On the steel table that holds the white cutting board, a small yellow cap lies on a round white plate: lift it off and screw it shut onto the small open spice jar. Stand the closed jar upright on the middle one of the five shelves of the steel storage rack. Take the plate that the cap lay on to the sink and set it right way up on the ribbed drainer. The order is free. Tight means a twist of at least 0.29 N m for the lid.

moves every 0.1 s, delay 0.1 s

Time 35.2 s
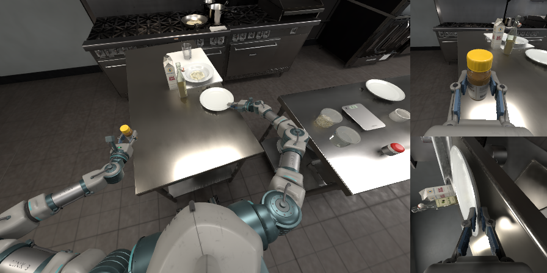C559 R544685431429547552538588473010e598634328 L404648344491520598600501509041e358612233 E482558

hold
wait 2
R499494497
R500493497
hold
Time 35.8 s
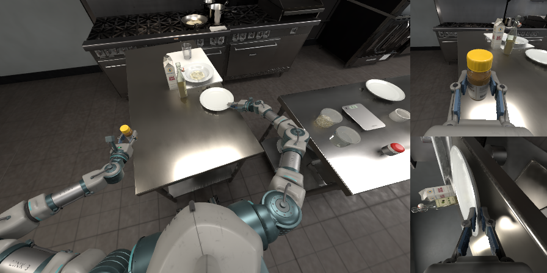C559 R544685431429547552538588472010e598634328 L404648344491520598600501509041e358612233 E482558

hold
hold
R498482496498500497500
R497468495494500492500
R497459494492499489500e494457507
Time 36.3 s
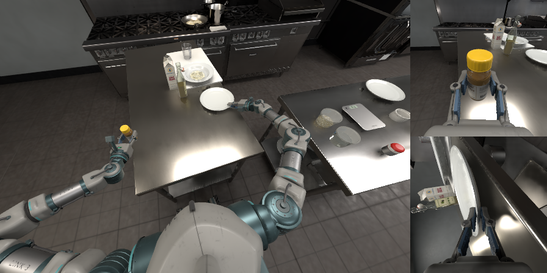C559 R544683431431551551541586470010e599631328 L404648344491520598600501509041e358612233 E482558

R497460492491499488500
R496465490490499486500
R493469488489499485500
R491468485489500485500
